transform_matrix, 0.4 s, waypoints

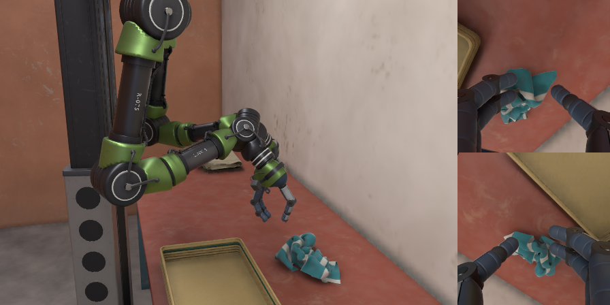R 370 -140 1030, 14 -1 -99, -83 54 -12, 36, tips 0 -27 146, 12 26 146, -12 26 147. L 401 142 1012, 13 0 -99, 76 64 10, 40, tips 0 29 146, 12 -28 146, -12 -28 147. Base. Camera 175 -1288 1539, 6 96 -28, 100 -6 0
right matrix: -0.534 -0.834 0.138 0.370 -0.843 0.538 -0.005 -0.140 -0.070 -0.119 -0.990 1.030; gripper: 0.036; thumb: 0.000 -0.027 0.146; index: 0.012 0.026 0.146; middle: -0.012 0.026 0.147
left matrix: -0.634 0.762 0.130 0.401 0.769 0.639 0.000 0.142 -0.083 0.100 -0.992 1.012; gripper: 0.040; thumb: 0.000 0.029 0.146; index: 0.012 -0.028 0.146; middle: -0.012 -0.028 0.147
base: 0.000 0.000 0.000

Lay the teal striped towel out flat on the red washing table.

right matrix: -0.534 -0.834 0.139 0.371 -0.843 0.538 -0.005 -0.140 -0.070 -0.120 -0.990 1.030; thumb: 0.000 -0.026 0.146
left matrix: -0.920 0.375 0.114 0.449 0.379 0.925 0.013 0.144 -0.101 0.056 -0.993 0.950
